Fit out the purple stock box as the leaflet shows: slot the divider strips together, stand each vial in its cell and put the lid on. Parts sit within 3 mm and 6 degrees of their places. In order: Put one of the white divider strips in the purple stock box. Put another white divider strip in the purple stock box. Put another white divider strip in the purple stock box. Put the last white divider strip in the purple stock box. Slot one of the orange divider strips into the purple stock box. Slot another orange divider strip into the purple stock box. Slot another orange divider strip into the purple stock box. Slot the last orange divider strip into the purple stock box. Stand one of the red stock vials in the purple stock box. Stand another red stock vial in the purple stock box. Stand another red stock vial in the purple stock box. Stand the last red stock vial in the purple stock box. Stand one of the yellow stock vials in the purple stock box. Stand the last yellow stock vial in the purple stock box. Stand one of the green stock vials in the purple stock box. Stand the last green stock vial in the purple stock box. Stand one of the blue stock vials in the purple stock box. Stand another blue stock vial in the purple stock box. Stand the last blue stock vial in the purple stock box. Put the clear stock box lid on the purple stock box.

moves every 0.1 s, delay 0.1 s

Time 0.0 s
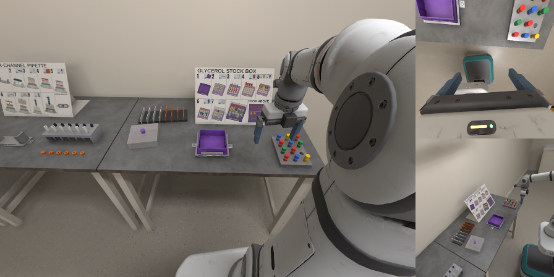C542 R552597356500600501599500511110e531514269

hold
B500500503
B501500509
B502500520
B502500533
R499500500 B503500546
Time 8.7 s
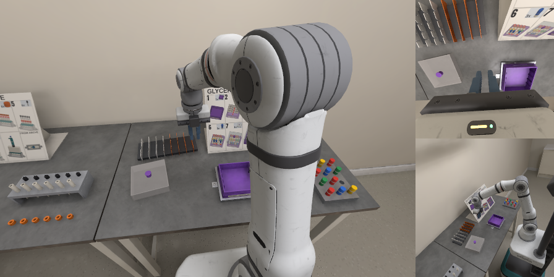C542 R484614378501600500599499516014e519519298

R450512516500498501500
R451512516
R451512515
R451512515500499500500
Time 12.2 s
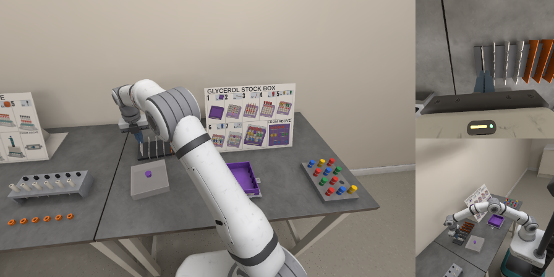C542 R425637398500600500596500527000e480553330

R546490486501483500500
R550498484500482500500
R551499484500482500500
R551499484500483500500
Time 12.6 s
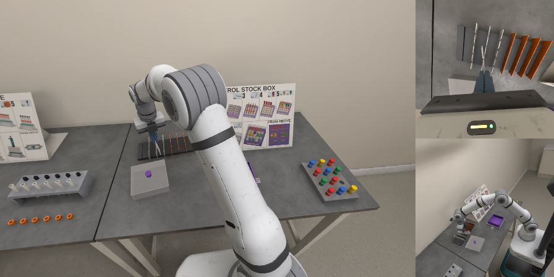C542 R445632392499600501586500551000e492538323

R550499484500483500500
R550500484500482500500
R550499484500482500500
R550499484500482500500
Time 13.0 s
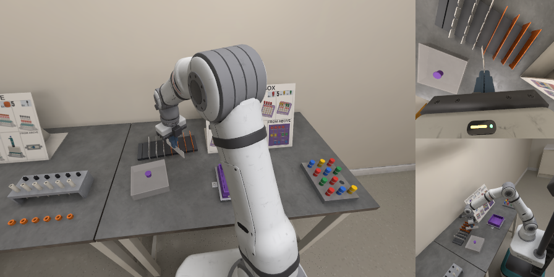C542 R467632384498600501570500572000e505528315

R551499484500482500500
R551500484500483500500
R550500484500483500500
R549500485500482501500
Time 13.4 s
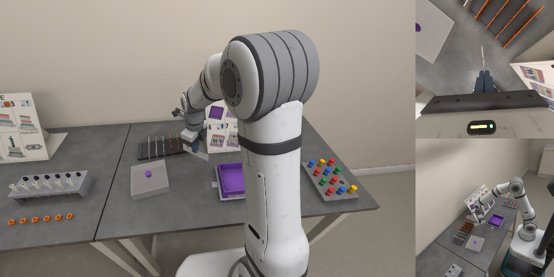C542 R489632377497600501548500588000e516522306

R550499484500482501500
R551499484501482500500
R550499484501482500500
R545500486500482500500
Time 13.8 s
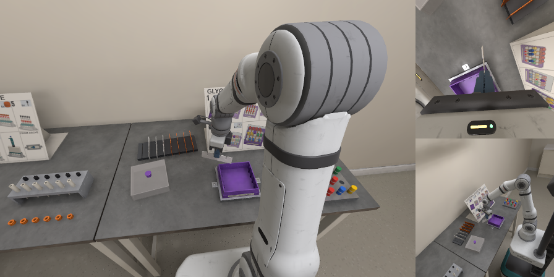C542 R511632370495600501523500597000e525518298

R539502488500482500500
R529505491500482500500
R519506494500484500500
R509505497499490499500
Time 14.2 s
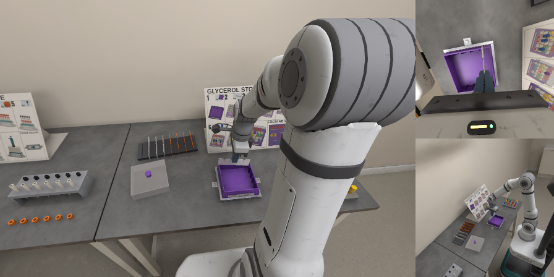C542 R526634365494600500496499600000e530517293

hold
hold
R500499500
hold
hold
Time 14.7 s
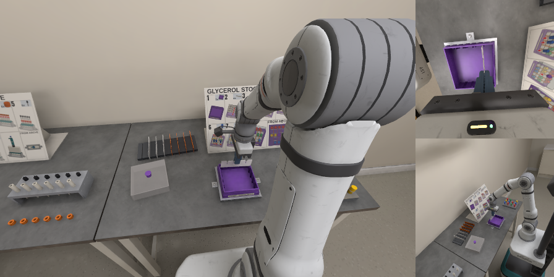C542 R527635364495600499490500600000e531517294

R500501500
R500503501
R500505501
R500507500
R501507500
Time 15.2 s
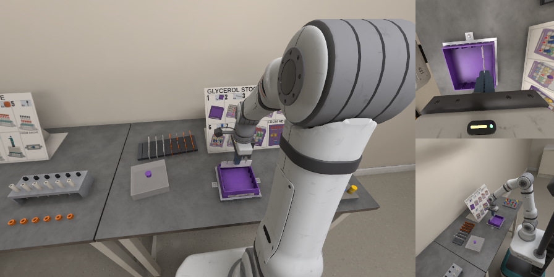C542 R527636365495600499490500600000e531517295

R502505500
R501505500
R500506500
R499509500501500497500
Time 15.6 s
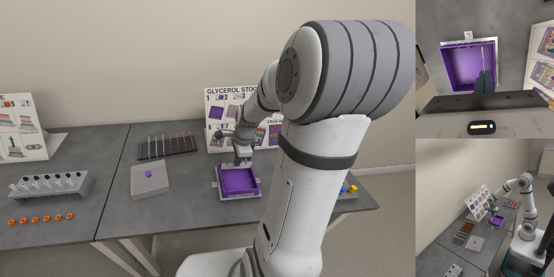C542 R528639365495600499491500600000e531518297

R499512499501500495500
R499517499
R500519500
R500513500
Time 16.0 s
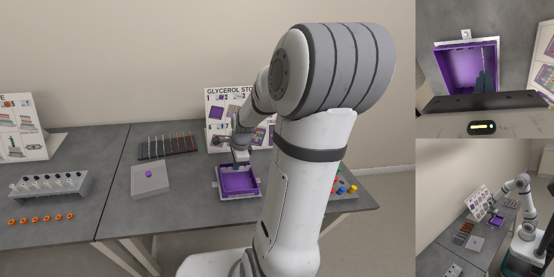C542 R527645364500600500490500600000e530519300

hold
hold
hold
R500501500500500500514
hold
